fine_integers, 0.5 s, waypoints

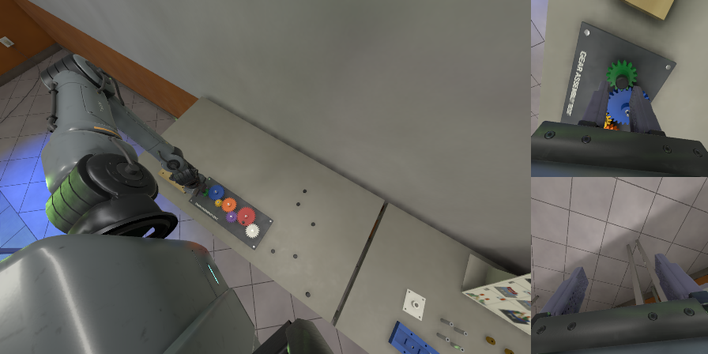R 20 -440 95, 0 0 -100, 0 100 0, 94. L 89 436 85, 0 0 -100, 85 52 0, 31. Base. Head 54 69. Camera 193 45 929, 21 29 -93, 81 -59 0
1975,-43966,9507,-7,-31413,-9,9400,8937,43641,8545,15366,27393,2,3103,0,0,0,9439,12013

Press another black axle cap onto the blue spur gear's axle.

2020,-44034,9508,-7,-31415,3,9400,13837,25459,9627,15351,27372,-20,3103,14,16,1,9412,12007
